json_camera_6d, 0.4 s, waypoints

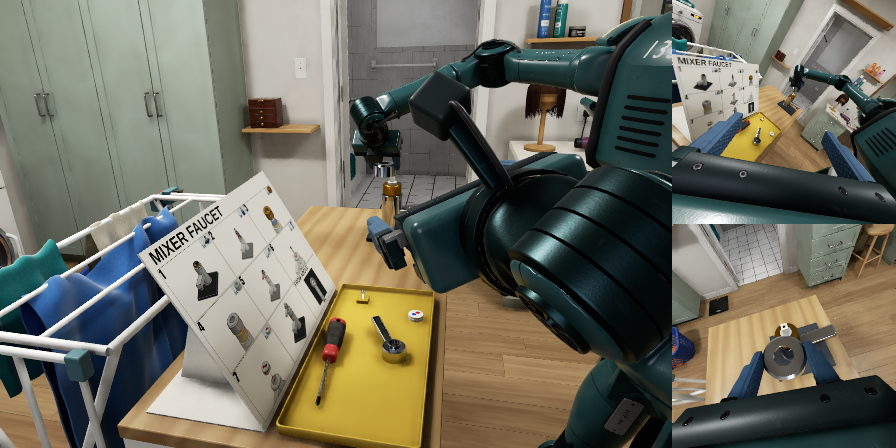R 124 -153 1197, 27 40 88, 94 8 -32, 55. L 91 -19 394, -10 -17 98, 92 -40 2, 110. Base. Camera 508, -3 -93 -36
{"right": {"position": [0.124, -0.153, 1.197], "rotation": [0.195, -0.915, 0.353, 0.943, 0.076, -0.323], "gripper": 0.055}, "left": {"position": [0.091, -0.019, 0.394], "rotation": [-0.386, -0.902, -0.192, 0.917, -0.398, 0.025], "gripper": 0.110}, "base": [0.000, 0.000, 0.000]}

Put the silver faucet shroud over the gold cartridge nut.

{"right": {"position": [0.144, -0.167, 1.241], "rotation": [0.203, -0.914, 0.351, 0.943, 0.086, -0.321], "gripper": 0.045}, "left": {"position": [0.091, -0.019, 0.394], "rotation": [-0.386, -0.902, -0.192, 0.917, -0.398, 0.025], "gripper": 0.110}, "base": [0.000, 0.000, 0.000]}
